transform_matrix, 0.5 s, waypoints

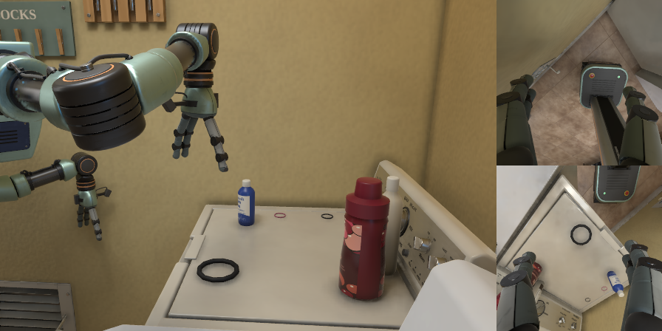R 366 -400 1212, 0 1 -100, -5 100 1, 126, tips 0 -75 146, 12 74 147, -12 74 147. L 329 237 843, 0 0 -100, 0 -100 0, 126, tips 0 75 145, 12 -74 147, -12 -74 147. Camera -90 -1086 1413, 63 73 -26, 76 -65 0
right matrix: -0.999 -0.048 -0.001 0.366 -0.048 0.999 0.009 -0.400 0.001 0.009 -1.000 1.212; gripper: 0.126; thumb: 0.000 -0.075 0.146; index: 0.012 0.074 0.147; middle: -0.012 0.074 0.147
left matrix: 1.000 0.000 -0.002 0.329 0.000 -1.000 0.002 0.237 -0.002 -0.002 -1.000 0.843; gripper: 0.126; thumb: 0.000 0.075 0.145; index: 0.012 -0.074 0.147; middle: -0.012 -0.074 0.147

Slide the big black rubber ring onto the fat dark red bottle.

right matrix: -0.999 -0.018 -0.030 0.379 -0.018 1.000 -0.004 -0.409 0.030 -0.003 -1.000 1.099
left matrix: 1.000 0.000 -0.002 0.329 0.000 -1.000 0.002 0.237 -0.002 -0.002 -1.000 0.844
